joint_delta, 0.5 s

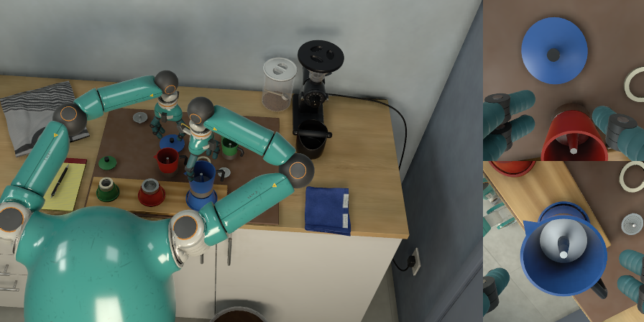R joints 130 93 -65 128 -55 103 -80, 347 -241 201, 0 0 -100, 86 -50 0, 90, tips 0 -54 146, 12 53 146, -12 53 146. L joints 136 17 -88 52 -67 91 -42, 537 -121 111, -1 0 -100, -26 -96 0, 47, tips 0 33 145, 12 -31 146, -12 -31 147. Torso joints 381. Base. Camera -714 -339 1551, 63 -1 -78, 4 -100 4

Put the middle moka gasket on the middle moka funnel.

R500502501501500500497501t500500500i500501500m500501500 L500499500500500500497499t500500500i500500500m500500500 B500500486
